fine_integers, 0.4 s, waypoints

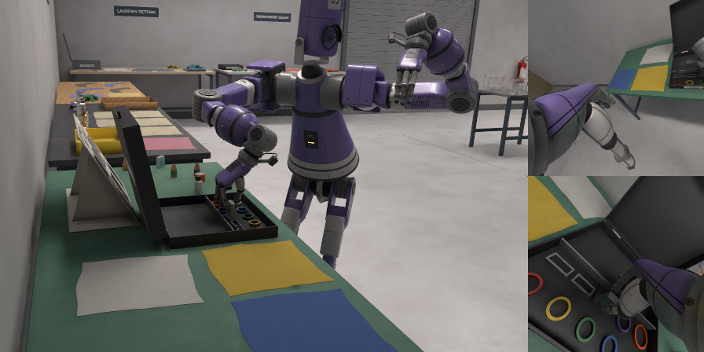R 545 -76 50, -17 -9 -98, 75 -66 -7, 8, tips 15 32 125, 24 56 125, 7 53 124, -10 43 55. L 351 364 384, 0 0 -100, -100 0 0, 96, tips 15 12 123, 21 -106 124, 4 -106 125, -13 -107 122. Base. Camera 1854 599 556, -88 -38 -27, -41 91 3
54482,-7618,5009,28342,12906,-2988,760,1542,3191,12481,2400,5578,12538,713,5326,12443,-1022,4300,5528,35076,36437,38354,-22206,22220,15,9600,1501,1200,12308,2111,-10567,12423,399,-10620,12530,-1256,-10691,12154,0,0,0

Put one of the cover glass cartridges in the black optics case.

54486,-7619,4804,28343,12907,-2984,0,1456,4639,12032,2332,5257,12431,513,4526,12043,-1019,4256,5567,35072,36437,38350,-22207,22221,15,9600,1501,1200,12308,2111,-10567,12423,399,-10620,12530,-1256,-10691,12154,3,-27,-1
